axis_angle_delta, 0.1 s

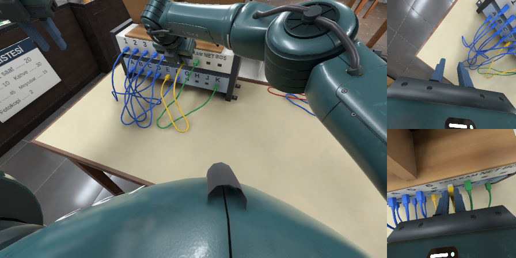R 626 119 159, 58 -12 -80, -20 -98 0, 13. L 474 421 264, 17 6 -98, 31 -95 -1, 30. Base. Head 8 52. Camera 102 10 462, 61 9 -79, 14 -99 0

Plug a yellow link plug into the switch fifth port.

right position: 0.8 -0.2 0.0; rotation: 0.23 -0.94 0.26 0.5; gripper: 0.0
left position: 0.1 0.0 -0.1; rotation: -0.18 0.98 -0.04 0.1
